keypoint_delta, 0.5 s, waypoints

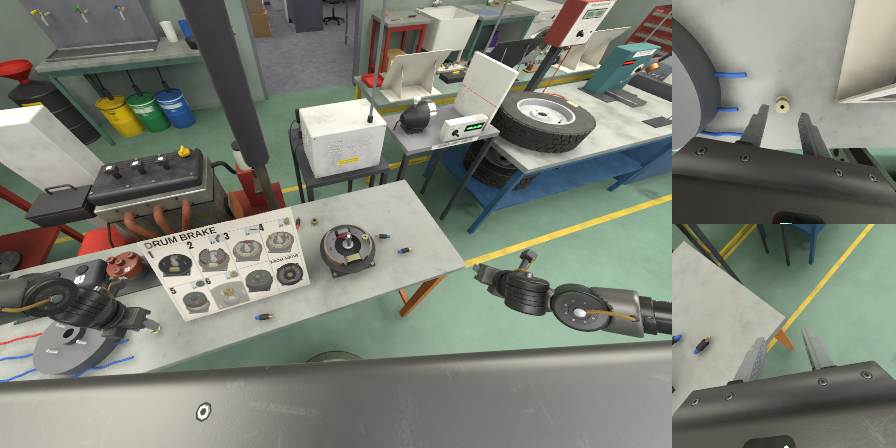R 468 649 291, 24 76 60, 93 0 -37, 50. L -574 728 146, 0 100 0, 100 0 5, 42. Base. Camera 784, 0 81 59, 100 0 0

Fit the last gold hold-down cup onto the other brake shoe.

R500500500 L497527501 B500500500
